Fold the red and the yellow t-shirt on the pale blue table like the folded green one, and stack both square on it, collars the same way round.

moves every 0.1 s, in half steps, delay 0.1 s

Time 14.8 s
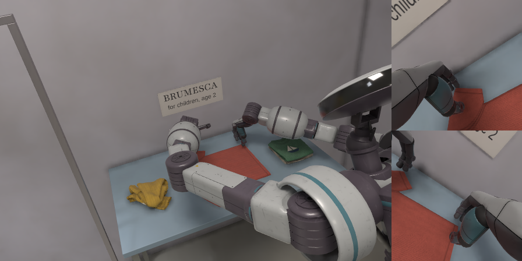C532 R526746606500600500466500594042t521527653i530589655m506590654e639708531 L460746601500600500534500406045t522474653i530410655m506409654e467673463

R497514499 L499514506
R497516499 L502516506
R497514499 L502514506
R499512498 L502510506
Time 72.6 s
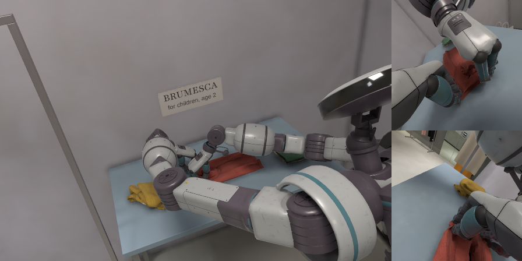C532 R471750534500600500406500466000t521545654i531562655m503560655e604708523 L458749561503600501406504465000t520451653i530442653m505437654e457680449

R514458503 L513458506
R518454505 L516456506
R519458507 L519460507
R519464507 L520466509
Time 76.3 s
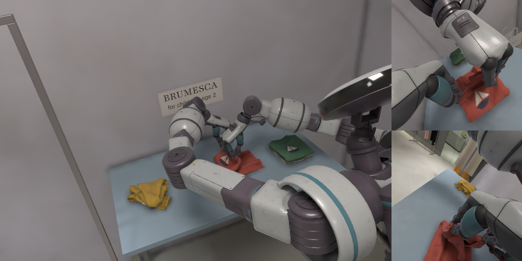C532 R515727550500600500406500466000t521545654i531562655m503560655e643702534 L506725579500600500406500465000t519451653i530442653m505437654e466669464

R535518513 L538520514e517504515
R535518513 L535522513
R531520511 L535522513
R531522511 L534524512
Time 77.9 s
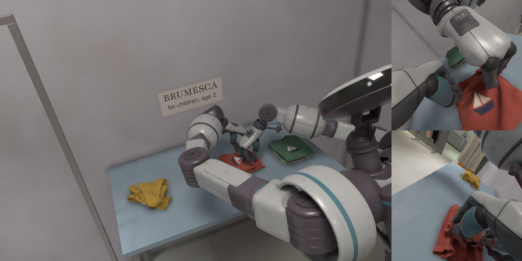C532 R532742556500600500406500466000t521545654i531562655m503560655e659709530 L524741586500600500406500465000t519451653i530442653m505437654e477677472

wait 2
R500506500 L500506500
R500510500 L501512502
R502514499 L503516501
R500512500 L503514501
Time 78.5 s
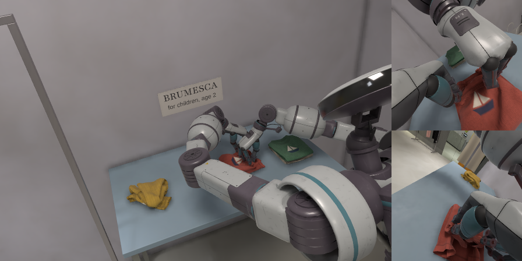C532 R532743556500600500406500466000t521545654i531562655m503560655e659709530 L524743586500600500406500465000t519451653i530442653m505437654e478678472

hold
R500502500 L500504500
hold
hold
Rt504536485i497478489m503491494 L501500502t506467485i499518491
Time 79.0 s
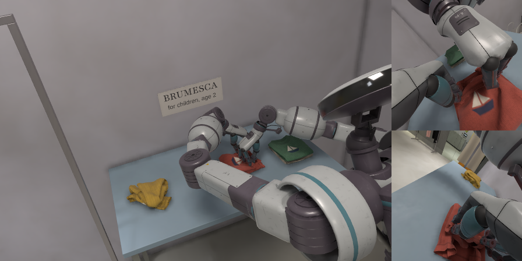C532 R532744556500600500406500466000t521545654i531562655m503560655e659710530 L524744586500600500406500465000t519451653i530442653m505437654e478678472

R503500501t503524491i498492497m502499497e505492504 L502500503t504480491i499507496m501501497
Rt501499498i499513501m502517500 Lt502506499i500485502m500487500
R504498502t500481500i499524500m501528501 L503498501t502519500i501471501m500480500
R503498501t500475500i499524499m501523500 L503498501t503525501i501472501m500475500
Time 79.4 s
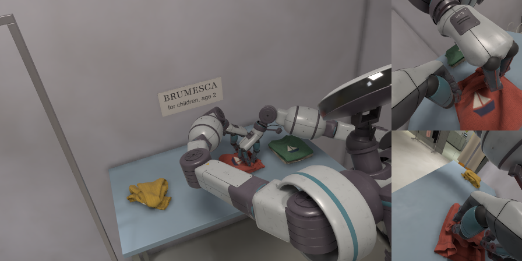C532 R533744556500600500406500466009t522544653i530573656m505574654e660709530 L525744586500600500406500465007t521455652i529430655m506426654e478678472

R504498502i500520499m501517500 L503498501t501521501i500480500m500483501
R503498501t500491500i500508499 L504500502i500491499
R504498502t500499500 L504498502t499503500i500497500
hold
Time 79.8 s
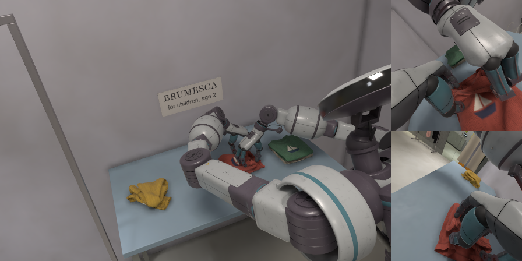C532 R533744556500600500406500466047t521524653i530591655m506591654e660708530 L526743586500600500406500465046t522475653i530409654m506409655e479678472

R504498502 L503498501
hold
R503498501 L503498501
R503500501 L503498501
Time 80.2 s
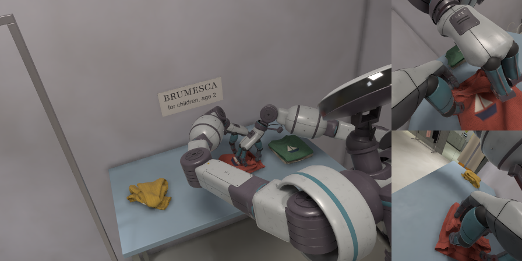C532 R534743557500600500406500466046t521525653i530591655m506591654e661708530 L526743586500600500406500465046t521475653i530409655m506409655e479678472

R506500501
L503498501
R504498502 L504498502
hold
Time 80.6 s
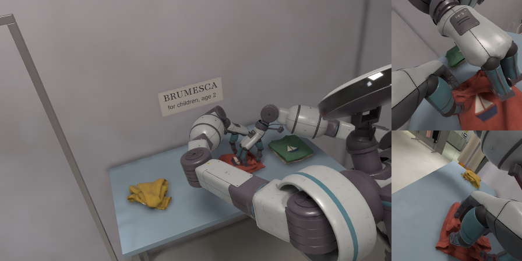C532 R534743557500600500406500466046t521525653i530591655m506591654e661708530 L527743587500600500406500465046t521475653i530409655m506409655e479678473

R503498501
L500500500
hold
R500500500
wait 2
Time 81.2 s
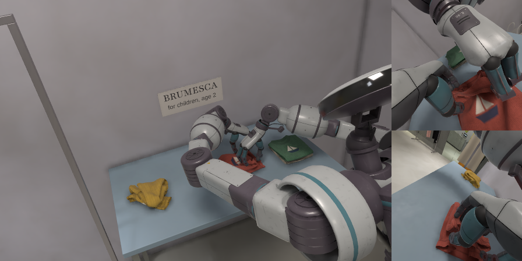C532 R535743557500600500406500466046t521525653i530591655m506591654e662708530 L527743587500600500406500465046t521475653i530409655m506409655e479678473

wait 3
R501502502 L503502501
R504504502 L504504502
R507506503 L507510503
R509508503 L509512503
R512508504 L512510504
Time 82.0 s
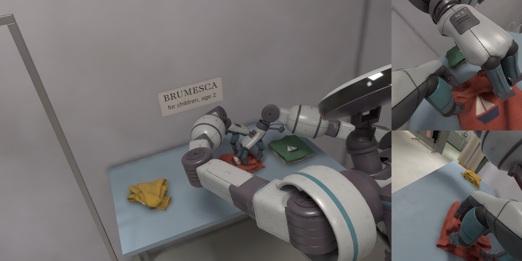C532 R536744558500600500406500466046t521525653i530591655m506591654e663708530 L528744587500600500406500465046t521475653i530409655m506409655e480679473

R515508505 L515506505
R516504506 L515504505
R518504505 L518504505
R519502507 L516502506
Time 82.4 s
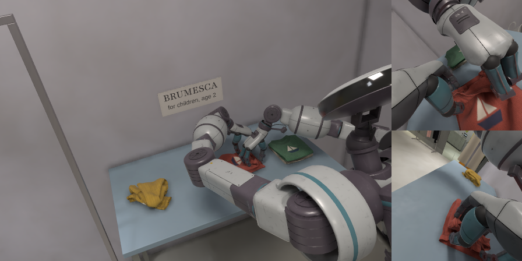C532 R539745559500600500406500466046t521525653i530591655m506591654e665709529 L531745588500600500406500465046t521475653i530409655m506409655e482680475

R520502506 L516502506
R520500509 L516500506
R519502507 L518500505
R519502507 L518500505e508490509
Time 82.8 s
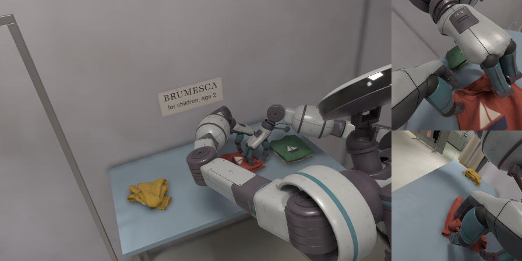C532 R543745560500600500406500466046t521525653i530591655m506591654e668708529 L535745589500600500406500465046t521475653i530409655m506409655e485680476

R520502506 L516502506e510494508
R522500508 L517500508
R519502507 L518502505
R519502507 L519502507
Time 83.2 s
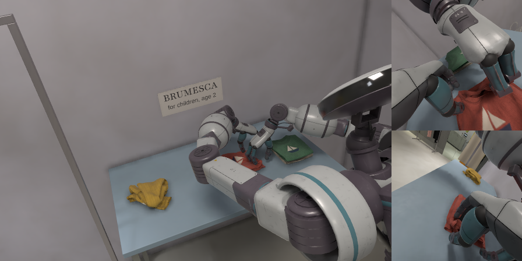C532 R547746562500600500406500466046t521525653i530591655m506591654e672708528 L538746591500600500406500465046t521475653i530409655m506409655e487679478

R519502507 L519502507
R520500509 L519502507
R519500507 L516500506
R518500505 L513502506
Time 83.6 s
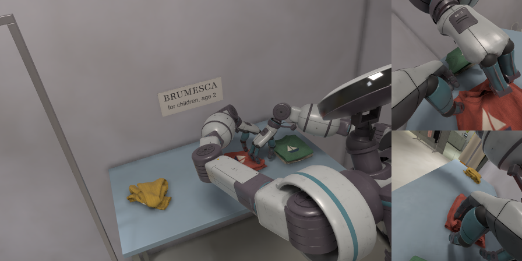C532 R551746563500600500406500466046t521525653i530591655m506591654e675708527 L542746592500600500406500465046t521475653i530409655m506409655e490680479

R515502505 L513500506
R510502505 L512502504
R508500505 L508500502
R504500502
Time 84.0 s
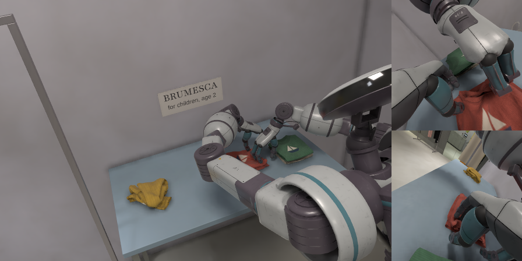C532 R553746564500600500406500466046t521525653i530591655m506591654e676708527 L544746593500600500406500465046t521475653i530409655m506409655e491680480

L500500500
hold
hold
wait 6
R500488500 L500490500
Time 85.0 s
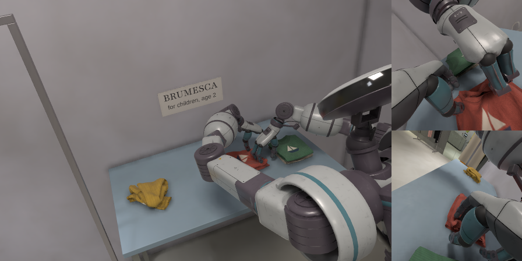C532 R554746564500600500406500466046t521525653i530591655m506591654e676708527 L544746593500600500406500465046t521475653i530409655m506409655e491680480

R500476500 L500478500
R500460500 L500460500e491474501
R502452499 L498450501e488468500
R502452499 L493446500
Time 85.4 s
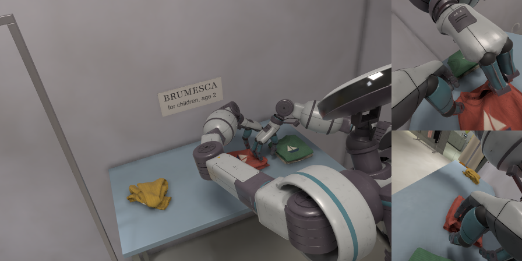C532 R554739564500600500406500466046t521525653i530591655m506591654e676705528 L544739593500600500406500465046t521475653i530409655m506409655e489675480

R502464496 L486454493
R504472495e504482507 L464458485
R507478493 L444460476
R510482489 L431468471500500500500
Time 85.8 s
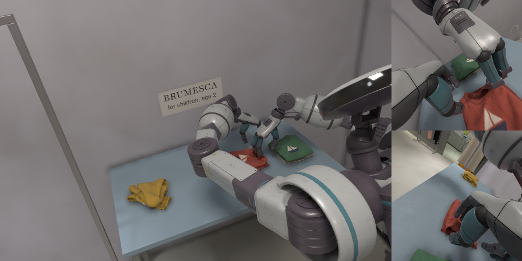C532 R555733563500600500406500466046t521525653i530591655m506591654e678702530 L538730590500600500406500465046t521475653i530409655m506409655e483671477

R511486488 L426474467e446488464
R512488490 L429484467e450490463
R512490492 L433492470e457494466
R511488491 L438498471e462498467
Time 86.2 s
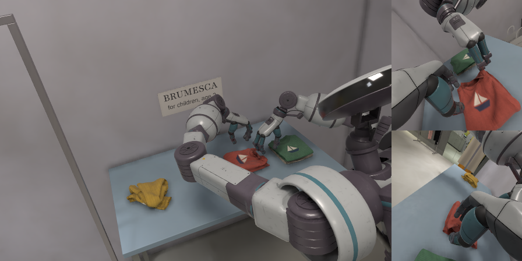C532 R557730561500600501406500466046t521525653i530591655m506591654e680701529 L523726584500600500406500465046t521475653i530409655m506409655e473670470

R511490491 L436502470e464502466
R511490491 L437500469e465498468
R511492491 L437500469
R512492490 L438500471
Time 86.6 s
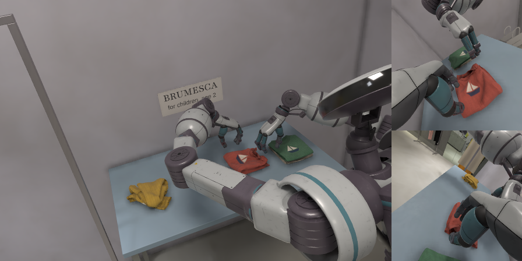C532 R559728559500600500406500466046t521525653i530591655m506591654e683700529 L510726577500600500406500465046t521475653i530409655m506409655e465670462

R513492491 L436500470
R513494491 L436500470
R513496491 L436500470e472496468
R513496491 L441502471e474494471
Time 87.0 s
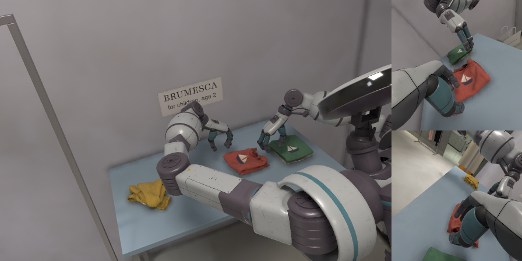C532 R562727557500600500406500466046t521525653i530591655m506591654e686700528 L497726571500600500406500465046t521475653i530409655m506409655e459670456

R512498492 L447500473
R508500495 L461502480
R505500497 L472500487
L487500494
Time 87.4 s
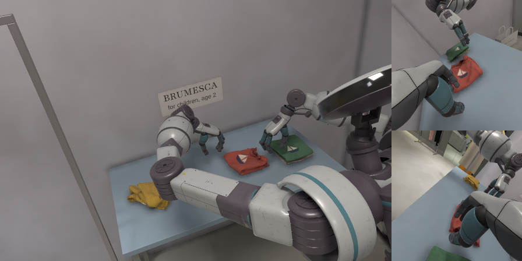C532 R564726556500600500406500466046t521525653i530591655m506591654e688700527 L489726567500600500406500465046t521475653i530409655m506409655e455670451

hold
hold
hold
R509494499500504500500 L506502501t500502500i500498500m500498500
R523490499500508500500 L513504501
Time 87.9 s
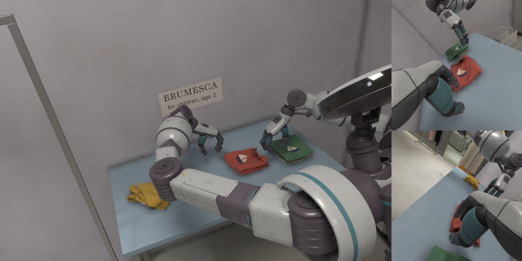C532 R564726556500600500406500466046t521525653i530591655m506591654e689699527 L488726567500600500406500465046t521475653i530409655m506409655e455670451

R543482501500514500500 L522506500501500497500
R558476501500518500500 L529506500
R568470501500524500500 L535508499502500496500
R575468502500528500500 L538510499502500496500
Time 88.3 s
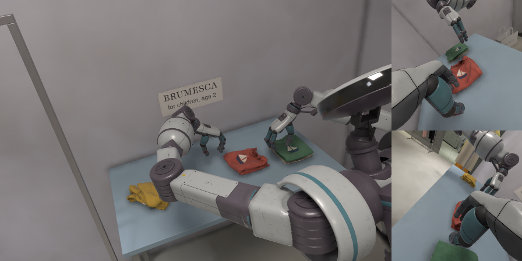C532 R573722556500600500403500476046t521525653i530591655m506591654e700696523 L493728567501600500406501465050t521477653i530407655m505407655e456672451

R579468504500528500500 L535512499501500494500e502508499
R579470504500528500500 L533512500501500494500e502506499
R575474506500528500500 L531512499501500494500
R575478506500528500500 L526514500501500494500
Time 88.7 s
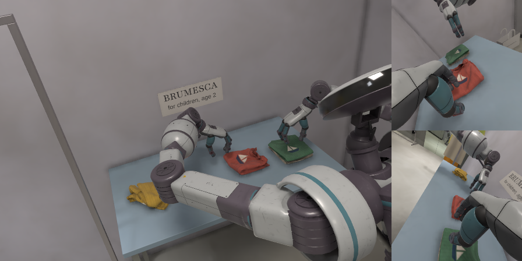C532 R589716557500600501400500496046t521525653i530591655m506591654e717688515 L500730567505600502406505465050t521477653i530407655m505407655e456674451

R575478509500530500500e573448455 L523512499
R576478510500532500500e572440453 L522510498
R574478512500532500500 L521510496
R573480510500532500500 L519512497
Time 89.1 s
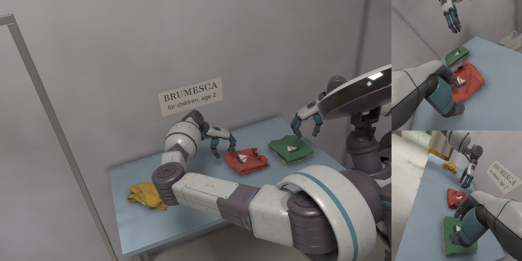C532 R604712559500600501402500518046t521525653i530591655m506591654e731677505 L505732567507600502406507465050t521477653i530407655m505407655e456676451

R572482513500532500500 L518512498
R572484513500532500500 L518514498
R574484514500532500500 L515512497
R571486514500532500500 L513512499
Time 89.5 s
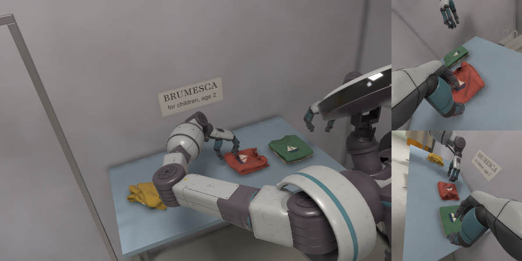C532 R619708561500600500408500540046t521525653i530591655m506591654e743665495 L509735566506600502406507466050t521477653i530407655m505407655e457678451

R566490514500532500500 L511510498
R565492515500532500500 L509512499
R564494518500532500500 L504512500
R562498519500532500500 L503512501
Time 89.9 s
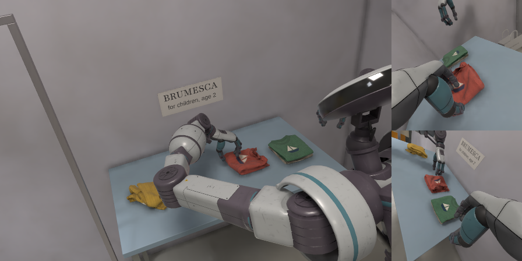C532 R633706565500600500420500560046t521525653i530591655m506591654e750652485 L511737566507600502406507465050t521477653i530407655m505407655e457679451

R561500520500532500500 L503512501
R558500520502532499500 L503512501
R557498518502532499500 L500514500e501498502
R554498517502532499500 L500514500
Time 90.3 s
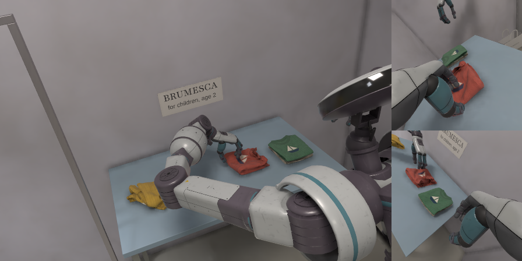C532 R645706569500600500435500576046t521525653i530591655m506591654e753642478 L511740566507600502406507465050t521477653i530407655m505407655e458680451

R550500518500530500500 L500512500
R541502516500526500500 L500512500
R530500514500520500500 L500508500
R520500509502514499500 L500506500
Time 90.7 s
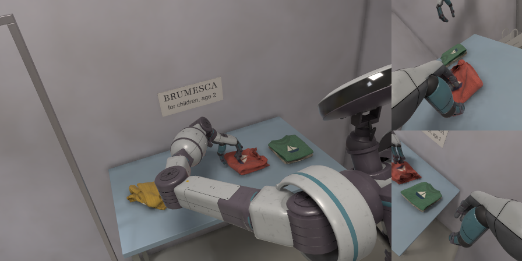C532 R654706572500600500452500588046t521525653i530591655m506591654e754637474 L511742566507600502406507465050t521477653i530407655m505407655e458680451

R509500503
hold
R500500500
hold
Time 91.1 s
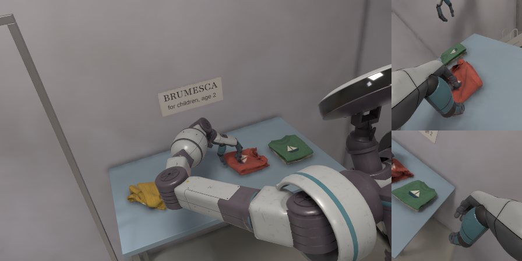C532 R656706573500600500456500590046t521525653i530591655m506591654e754636473 L511743566507600502406507465050t521477653i530407655m505407655e458681451

hold
L500502500
L500506500
L500512500
L500518500
L500522500
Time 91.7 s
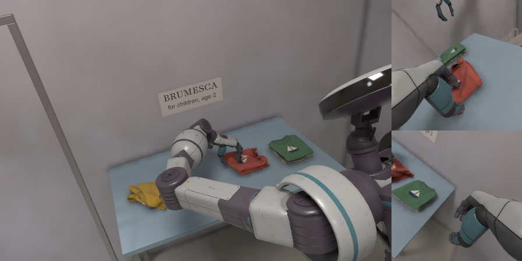C532 R656706573500600500456500590046t521525653i530591655m506591654e754636474 L511745566507600502406507465050t521477653i530407655m505407655e458682451

L500524500
L500522500
L502520499
L502514499
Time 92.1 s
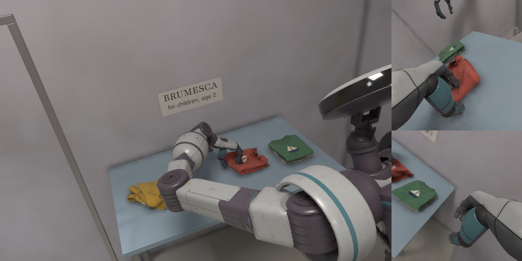C532 R656706573500600500456500590046t521525653i530591655m506591654e754636474 L511749566507600502406507465050t521477653i530407655m505407655e459684451

L500510500
hold
L500504500
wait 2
L503504501t500496500i500504500m500504500
L504504502t500494500i500506500m500505500
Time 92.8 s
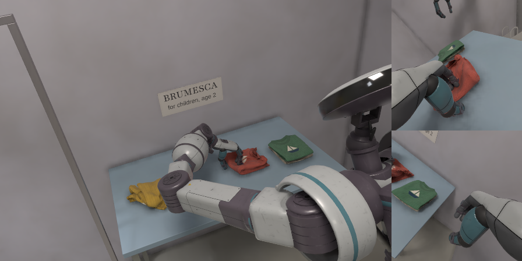C532 R656706573500600500456500590046t521525653i530591655m506591654e754636474 L511750566507600502406507465049t521477653i530407655m506407654e460685451

L506504501m500505500
L504504502t500495500i500506500m500505500
L504504502t500496500i500506500m500505500
L504504502t500496500i500506500m500505500
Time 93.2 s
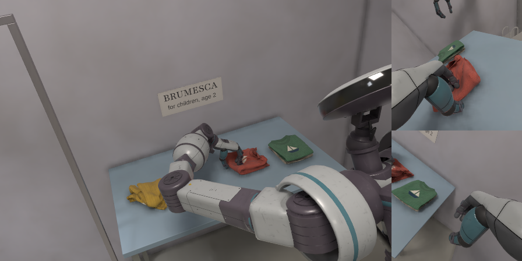C532 R656706573500600500456500590046t521525653i530591655m506591654e754636474 L513750567507600502406507465037t521471653i530413655m505413654e460685452

L503504501t500496500i500506500m500505500
L503504501t500496500i500507500m500505500
L504504502t500496500i500507499m500505500
L504504502t500496500i500507499m500505500
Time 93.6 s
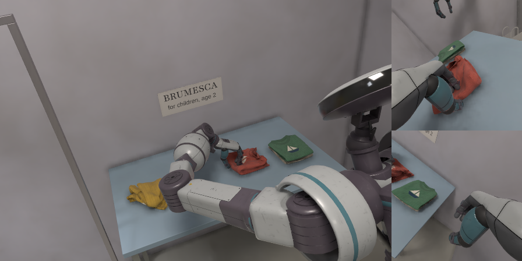C532 R656706573500600500456500590046t521525653i530591655m506591654e754636474 L514750567507600502406507466026t521466653i530420655m506419654e461685452

L504506502t500495500i500507499m500505500
L503506501t500495500i500505500m500505500
L503504501t500495500i500505500m500505500
L503504501t500495500i500505500m500505500e499494503
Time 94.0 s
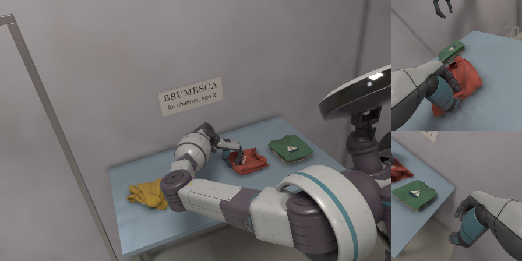C532 R656706573500600500456500590046t521525653i530591655m506591654e754636474 L515750567507600502406507466015t521461653i530426655m506425654e461685453

L504506502t500494500i500505500m500505500e502492506
L504506502t500494500i500506500m500505500e502496503
L503506501t500494499i500506499m500505500
L503508501t500493499i500506499m500505500
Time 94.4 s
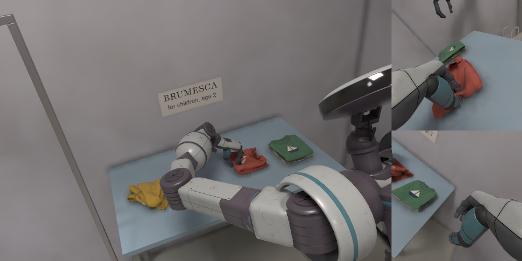C532 R656706573500600501456500590046t521525653i530591655m506591654e754636474 L516750568507600502406507465005t522456654i530432655m505430654e461684453

Lt500493499i500507499m500505500
Lt500498499m500505500
Li500501499m500505500
Lt500495499i500503499m500501500
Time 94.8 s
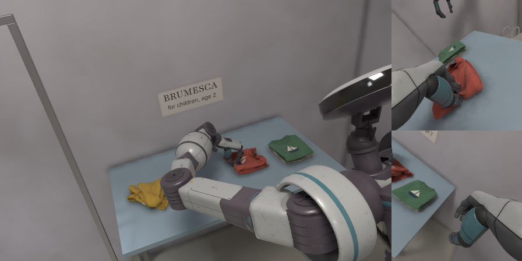C532 R656706573500600500456500590046t521525653i530591655m506591654e754636474 L516750568507600502406507466001t521457654i530435655m505434655e461684454

Lt501483495i499510496m501504497
L497508499t503471490i499518493m501507496
Lt504464484i498524489m501510494
hold
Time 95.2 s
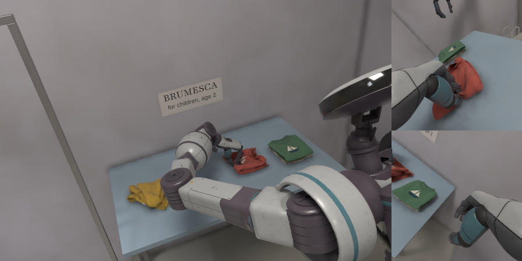C532 R656706573500600500456500590046t521525653i530591655m506591654e754636474 L516750568507600502406507465000t522454654i531435655m506436654e461684454

Lt503465485
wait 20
L499502498
L502496499
L502486499
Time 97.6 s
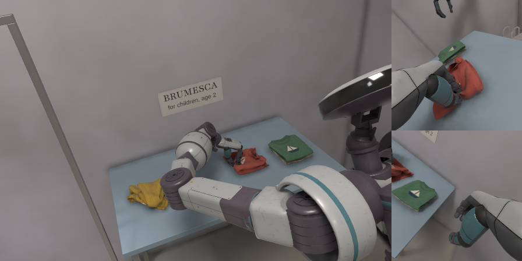C532 R656706573500600500456500590046t521525653i530591655m506591654e754636474 L516750568507600502406507465000t522453654i532435655m506437653e461684454

L503476501
L504466502
L507462503502500499500
L509460503502500496500
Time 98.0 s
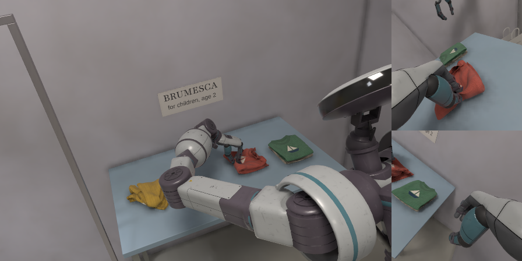C532 R656706573500600500456500590046t521525653i530591655m506591654e754636473 L517744568507600502406507465000t522453654i532435655m506437653e461682454

L510462505501500494500e497486502
L513464506501500494500e498486504
L516466506501500494500e500488504
L516470506501500494500
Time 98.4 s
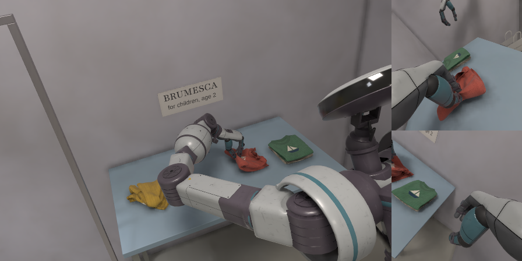C532 R656706573500600500456500590046t521525653i530591655m506591654e754637473 L520736569510599504407511466000t522453654i532435655m506437653e460679454

L516472506502500496500
L512482504
L509486503501500497500
L504492502
